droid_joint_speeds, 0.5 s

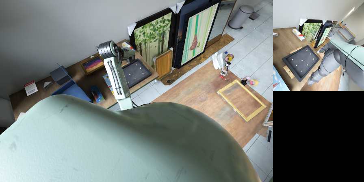R joints -56 20 115 -32 -109 39, 451 387 268, 0 0 -100, 100 0 0, 80, tips 20 -13 147, 20 121 150, 8 52 90, -13 48 80. Torso joints 787. Base. Camera 78 36 899, 35 25 -90, 58 -81 0

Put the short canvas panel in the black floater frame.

[0.01, 0.00, -0.01, 0.00, 0.00, 0.00, 0.30, 0.000, 0.000, 0.000, 0.000, 0.000, 0.000, 0.000, 0.000, 0.000, 0.000, 0.000, 0.000, 0.000, -0.116, 0.000, 0.000]
